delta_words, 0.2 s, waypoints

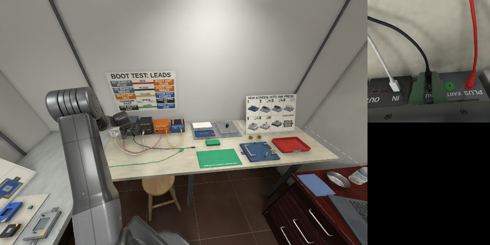R -373 620 686, -4 92 39, -99 0 -10, 9. Base. Camera 666, 0 60 80, 100 0 0

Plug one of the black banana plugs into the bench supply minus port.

R left 1 away 9 tipaway 1 close 9
